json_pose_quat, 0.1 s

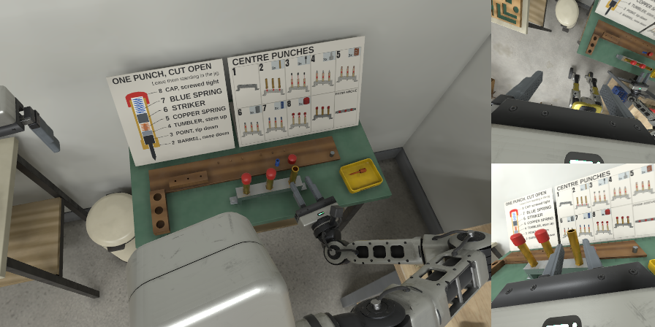R 437 -280 128, 100 8 -4, 8 -100 0, 36. L 472 254 540, 0 0 -100, 0 -100 0, 110. Base. Camera 102 -10 1024, 44 -14 -89, -31 -95 0
{"right": {"position": [0.437, -0.280, 0.128], "rotation": [0.025, -0.722, -0.029, -0.691], "gripper": 0.036}, "left": {"position": [0.472, 0.254, 0.540], "rotation": [0.000, 1.000, 0.000, 0.000], "gripper": 0.110}, "base": [0.000, 0.000, 0.000]}

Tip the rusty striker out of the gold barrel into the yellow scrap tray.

{"right": {"position": [0.436, -0.280, 0.126], "rotation": [0.025, -0.720, -0.028, -0.693]}}
